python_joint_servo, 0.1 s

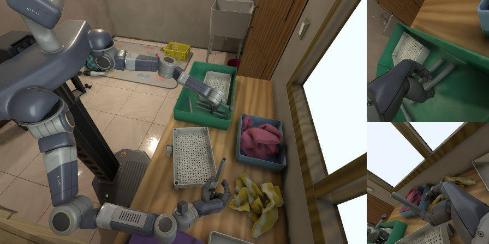R joints 60 56 -69 62 128 -44 6, 649 -264 176, 23 96 -16, 97 -24 -5, 27, tips 15 26 125, 23 68 126, 7 68 125, -10 40 66, -22 40 59. L joints 9 76 -87 33 45 -90 90, 648 245 26, -19 5 -98, -40 -91 3, 23, tips 15 -28 125, 24 -65 126, 6 -68 126, -10 -40 66, -21 -39 60. Torso joints 574. Base. Camera 547 -509 788, -7 64 -76, 99 12 1
right.servo_j([1.044, 0.978, -1.211, 1.086, 2.233, -0.761, 0.098])
right.gripper.move(0.027)
right.move_thumb(0.015, 0.026, 0.125)
right.move_index(0.023, 0.068, 0.126)
right.move_middle(0.007, 0.068, 0.125)
right.move_ring(-0.010, 0.040, 0.066)
right.move_little(-0.022, 0.040, 0.059)
left.servo_j([0.162, 1.321, -1.524, 0.572, 0.782, -1.578, 1.563])
left.gripper.move(0.023)
left.move_thumb(0.015, -0.028, 0.125)
left.move_index(0.024, -0.065, 0.126)
left.move_middle(0.006, -0.068, 0.126)
left.move_ring(-0.010, -0.040, 0.066)
left.move_little(-0.021, -0.039, 0.060)
torso.move(0.574)
base.move(0.000, 0.000, 0.000)

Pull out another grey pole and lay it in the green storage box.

right.servo_j([1.047, 0.977, -1.212, 1.089, 2.232, -0.761, 0.099])
right.gripper.move(0.028)
right.move_index(0.024, 0.068, 0.126)
right.move_ring(-0.010, 0.041, 0.067)
left.servo_j([0.197, 1.374, -1.495, 0.646, 0.787, -1.653, 1.549])
left.gripper.move(0.022)
left.move_thumb(0.014, -0.028, 0.125)
left.move_middle(0.006, -0.066, 0.125)
